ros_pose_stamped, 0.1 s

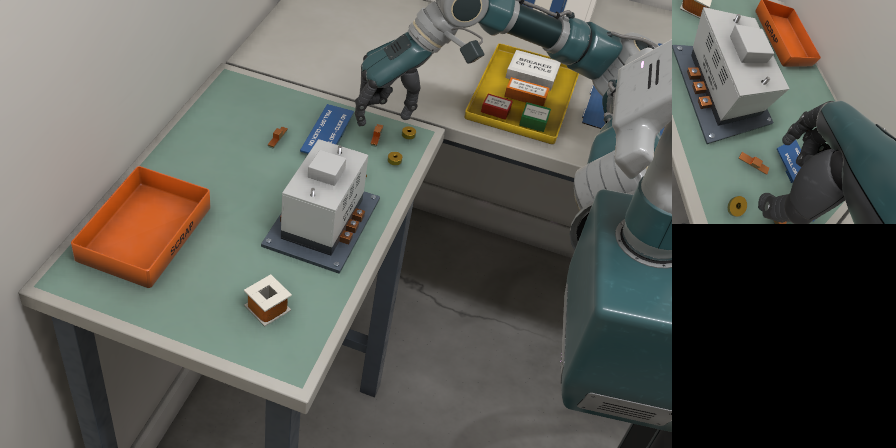R 404 -372 114, 0 -1 -100, 87 49 0, 39, tips 15 10 124, 15 84 125, 6 43 74, -10 40 66, -22 39 60. Base. Camera 294 740 977, 11 -70 -71, -97 -22 7
pose: {position: {x: 0.4043, y: -0.3724, z: 0.1142}, orientation: {x: 0.503, y: 0.864, z: -0.003, w: 0.003}}
gripper: {position: 0.0386}
thumb: {thumb_x: 0.0151, thumb_y: 0.0100, thumb_z: 0.1240}
index: {index_x: 0.0150, index_y: 0.0837, index_z: 0.1252}
middle: {middle_x: 0.0065, middle_y: 0.0434, middle_z: 0.0743}
ring: {ring_x: -0.0096, ring_y: 0.0400, ring_z: 0.0657}
little: {little_x: -0.0217, little_y: 0.0389, little_z: 0.0597}
base: {forward: 0.0000, left: 0.0000, turn_left: 0.000}

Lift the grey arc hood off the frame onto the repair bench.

pose: {position: {x: 0.4229, y: -0.3225, z: 0.1356}, orientation: {x: 0.594, y: 0.804, z: 0.003, w: 0.001}}
gripper: {position: 0.0389}
thumb: {thumb_x: 0.0144, thumb_y: 0.0098, thumb_z: 0.1240}
index: {index_x: 0.0149, index_y: 0.0839, index_z: 0.1252}
middle: {middle_x: 0.0065, middle_y: 0.0435, middle_z: 0.0744}
ring: {ring_x: -0.0097, ring_y: 0.0398, ring_z: 0.0663}
little: {little_x: -0.0216, little_y: 0.0389, little_z: 0.0597}
base: {forward: -0.0001, left: 0.0000, turn_left: 0.000}
